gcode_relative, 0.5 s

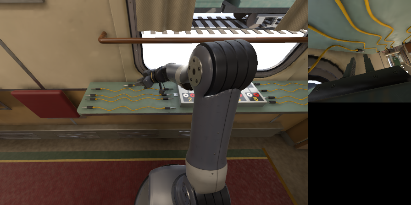R 569 246 52, 35 75 -57, -91 42 0, 26. Base. Head 0 50. Camera 18 154 521, 65 0 -76, 0 -100 0

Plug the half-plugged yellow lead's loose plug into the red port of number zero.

G91 G1 X24.9 Y40.0 Z-32.5 A-0.4 B0.2 C6.7 S26.5
